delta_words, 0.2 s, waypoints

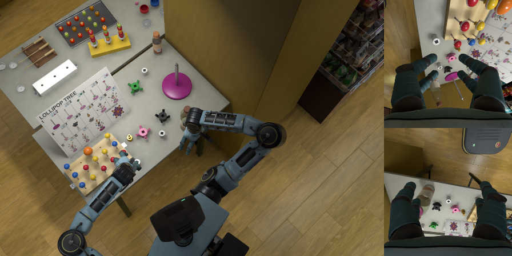R 50 1654 614, 0 100 0, -58 0 -81, 112, tips 19 -66 131, 19 66 131, -19 66 131, -19 -66 131. L -231 1694 520, -4 87 50, -75 -36 56, 37, tips 19 27 131, 19 -27 131, -19 -27 131, -19 27 131. Base. Camera 1897, 2 93 37, 100 -3 0

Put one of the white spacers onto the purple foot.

R right 0 tipaway 0 L right 17 down 50 away 23 tipaway 11 ccw 23 tipright 16 open 5t500503501i500498501m500498501r500502501
